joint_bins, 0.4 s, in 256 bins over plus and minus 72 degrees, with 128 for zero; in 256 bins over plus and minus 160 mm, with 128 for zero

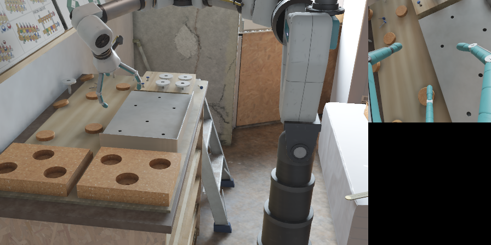R joints 98 31 -106 80 -107 107 98, 582 -281 135, -1 -60 -80, -62 63 -47, 132, tips 0 -73 200, 62 36 200, -63 36 200. Torso joints 389. Base. Camera 167 1117 690, 12 -90 -43, -99 -14 1

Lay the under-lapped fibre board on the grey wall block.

130 116 127 121 145 114 109 193 128 128 128 128 128 128 128 128 128 125 128 128 128
